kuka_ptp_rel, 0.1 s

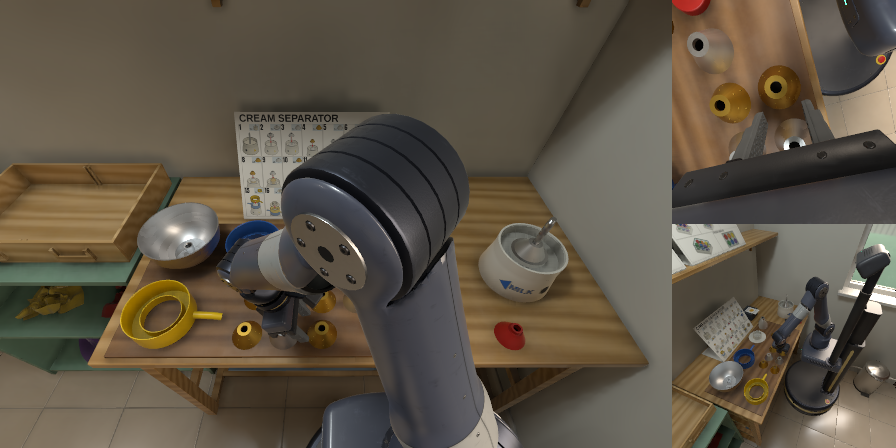R joints -51 32 104 -13 60 -30, 294 223 64, -1 -33 -94, -100 0 1, 46. Torso joints 436. Base. Head 0 48. Camera 19 155 680, 67 0 -74, 0 -100 0

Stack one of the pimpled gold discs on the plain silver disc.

PTP_REL {A1 0.20, A2 0.42, A3 0.19, A4 -0.15, A5 -0.61, A6 0.01}
